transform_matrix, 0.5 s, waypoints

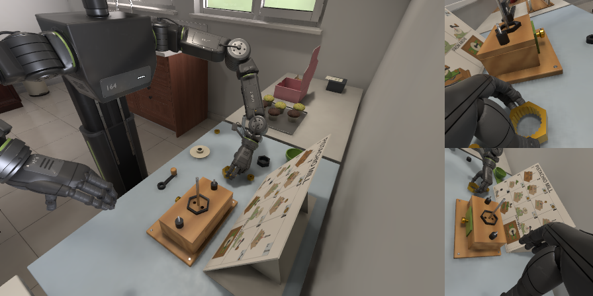R 437 -344 272, 0 1 -100, 66 75 0, 81, tips 13 -10 103, 18 89 104, 3 90 105, -11 90 102, -24 88 86. L 494 100 28, -35 -13 -93, -36 93 0, 44, tips 12 -8 104, 20 -65 105, 5 -65 105, -8 -34 51, -17 -33 46. Base. Camera 771 -409 591, -42 67 -62, 83 56 4
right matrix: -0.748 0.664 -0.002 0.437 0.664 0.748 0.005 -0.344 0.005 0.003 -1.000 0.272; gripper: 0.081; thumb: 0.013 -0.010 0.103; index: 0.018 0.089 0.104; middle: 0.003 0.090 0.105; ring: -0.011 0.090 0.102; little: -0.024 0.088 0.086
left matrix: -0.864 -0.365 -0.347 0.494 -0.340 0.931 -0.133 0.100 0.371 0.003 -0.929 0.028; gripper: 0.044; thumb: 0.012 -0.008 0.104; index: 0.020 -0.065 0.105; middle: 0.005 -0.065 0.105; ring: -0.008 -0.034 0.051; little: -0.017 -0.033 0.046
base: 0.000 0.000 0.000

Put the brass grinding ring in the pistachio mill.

right matrix: -0.748 0.664 -0.002 0.437 0.664 0.748 0.006 -0.344 0.005 0.003 -1.000 0.272
left matrix: -0.800 -0.505 -0.324 0.497 -0.468 0.863 -0.190 0.044 0.376 0.000 -0.927 0.114; gripper: 0.029; thumb: 0.015 -0.039 0.097; index: 0.019 -0.048 0.101; middle: 0.004 -0.050 0.101; ring: -0.008 -0.034 0.049; little: -0.018 -0.033 0.044
